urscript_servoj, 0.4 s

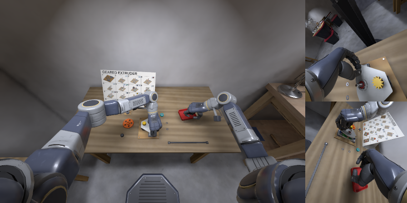R joints 62 45 -68 80 75 -82 -65, 480 -254 127, 0 0 -100, 34 94 0, 10, tips 17 29 107, 18 65 108, 6 43 74, -10 40 66, -21 39 60. L joints 2 65 -93 48 105 -91 -123, 412 0 71, -1 0 -100, 97 22 -1, 17, tips 15 -30 124, 24 -62 125, 6 -61 125, -10 -43 56, -22 -42 51. Torso joints 716. Base. Head 0 50. Camera 112 -3 733, 64 0 -77, 0 -100 0
servoj([1.0853, 0.7889, -1.1880, 1.3934, 1.3104, -1.4304, -1.1425]) # right
rq_move(229) # right
set_thumb([0.017, 0.029, 0.107]) # right
set_index([0.018, 0.065, 0.108]) # right
set_middle([0.006, 0.043, 0.074]) # right
set_ring([-0.010, 0.040, 0.066]) # right
set_little([-0.021, 0.039, 0.060]) # right
servoj([0.0405, 1.1335, -1.6295, 0.8342, 1.8361, -1.5806, -2.1530]) # left
rq_move(210) # left
set_thumb([0.015, -0.030, 0.124]) # left
set_index([0.024, -0.062, 0.125]) # left
set_middle([0.006, -0.061, 0.125]) # left
set_ring([-0.010, -0.043, 0.056]) # left
set_little([-0.022, -0.042, 0.051]) # left
set_torso([0.716])
set_base([0.000, 0.000, 0.0000])
set_head([-0.0003, 0.8727])

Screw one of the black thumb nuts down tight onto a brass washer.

servoj([1.0838, 0.7891, -1.1872, 1.3910, 1.3112, -1.4297, -1.1434]) # right
set_ring([-0.010, 0.040, 0.065]) # right
servoj([0.0345, 1.1338, -1.6293, 0.8268, 1.8331, -1.5851, -2.1621]) # left
rq_move(249) # left
set_thumb([0.016, -0.041, 0.122]) # left
set_index([0.023, -0.056, 0.123]) # left
set_middle([0.006, -0.056, 0.123]) # left
set_base([0.000, 0.000, -0.0001])
